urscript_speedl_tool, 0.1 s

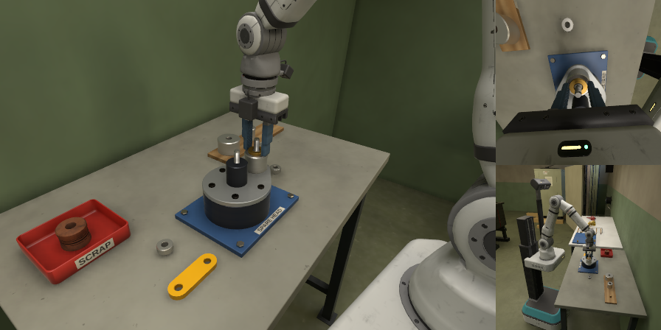R 24 297 571, 0 100 1, 81 1 -59, 35. Base. Camera 432, 1 52 86, 100 -2 0

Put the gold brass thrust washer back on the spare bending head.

speedl(in_tool([0.000, 0.000, 0.000, 0.00, 0.00, 0.00]), a=5)
rq_move(144)
set_base([0.000, 0.000, 0.00])
